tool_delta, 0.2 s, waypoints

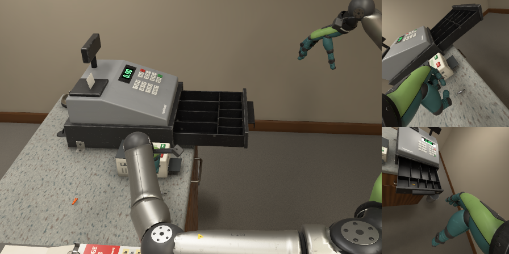R 409 566 1254, 0 100 0, -72 0 70, 96, tips 15 -12 123, 21 106 124, 4 106 125, -13 107 122, -28 104 102. L -122 804 953, 0 100 2, -8 2 -100, 4, tips 17 -33 106, 18 -61 108, 6 -44 74, -10 -40 66, -21 -39 60. Camera 874, -1 55 84, 100 2 0

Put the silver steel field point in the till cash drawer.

R500500500 L499502533499499504501t500500500i500500500m500500500l500500500
